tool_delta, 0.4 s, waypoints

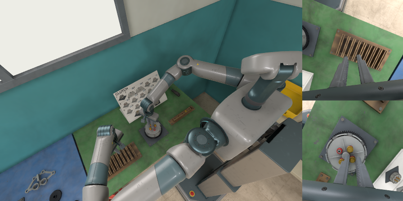R -75 957 498, 0 100 0, -86 0 51, 19. L -263 867 280, 0 100 0, -44 0 -90, 25. Base. Camera 1065, -6 80 60, 100 8 0

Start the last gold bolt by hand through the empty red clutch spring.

R484490480500501467500 L500500500 B500500500
